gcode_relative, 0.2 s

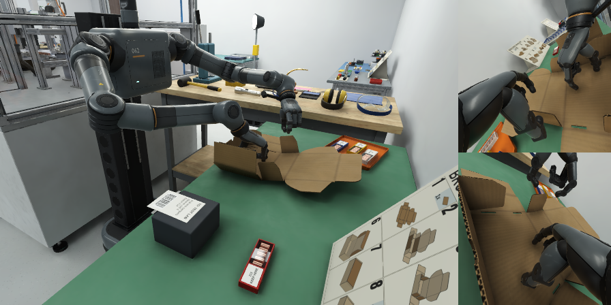R 611 -18 838, -1 1 -100, 80 61 0, 45, tips 17 5 123, 27 89 124, 6 44 75, -13 40 67. L 688 126 919, 18 -25 -95, -54 78 -31, 34, tips 17 -12 111, 27 -81 112, 6 -44 75, -13 -40 67. Base. Camera 908 -786 1275, -41 79 -44, 88 47 3

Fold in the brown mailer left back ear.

T1 G91 G1 X-0.6 Y-0.3 Z21.8 A0.0 B0.0 C0.0 S39.6
T1 M100 (thumb) -0.3 -1.0 0.0
T2 G91 G1 X-42.0 Y32.9 Z5.6 A-1.1 B-1.0 C8.5 S35.9
T2 M100 (thumb) -0.1 0.8 1.3
T2 M100 (index) 0.1 -1.1 1.4
